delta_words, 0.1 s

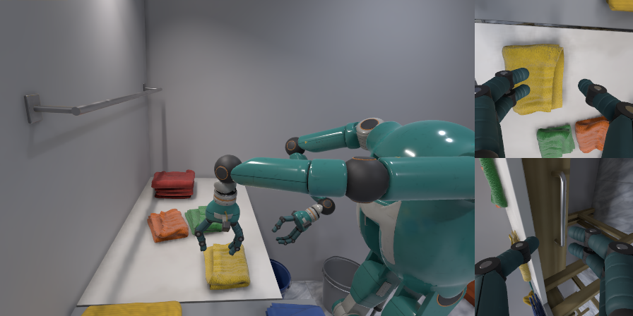R 204 595 926, -84 47 -26, 47 88 6, 36, tips 0 -27 145, 12 26 147, -12 26 147. L -25 448 621, -7 100 5, -99 -7 -11, 61, tips 0 39 145, 12 -38 146, -12 -38 147. Base. Camera 1356, 2 29 96, 100 -6 0

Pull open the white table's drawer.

R left 1 down 21 away 2 tipnear 1 tipleft 5 close 1t500500500i500500500m500500500 L down 1 tipaway 0 open 1t500500500i500499500m500500500 B500500500
